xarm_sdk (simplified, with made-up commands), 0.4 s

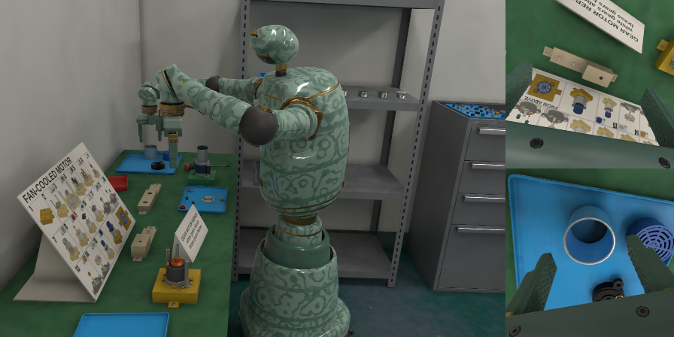R 564 -499 95, 0 0 -100, -98 -22 0, 72. L 480 287 269, 0 0 -100, 0 100 0, 110. Base. Camera 502 1511 672, -19 -92 -33, -98 18 5
right.set_servo_cartesian([564.3, -498.8, 95.4, 179.8, -0.2, -77.4])
right.set_gripper_position(559)
left.set_servo_cartesian([480.1, 286.8, 269.1, -180.0, 0.0, -179.9])
left.set_gripper_position(850)
base.move(0.0, 0.0, 0.0)

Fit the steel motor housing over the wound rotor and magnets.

right.set_servo_cartesian([564.3, -498.5, 84.6, 179.8, -0.2, -77.5])
base.move(0.1, -0.2, 0.0)
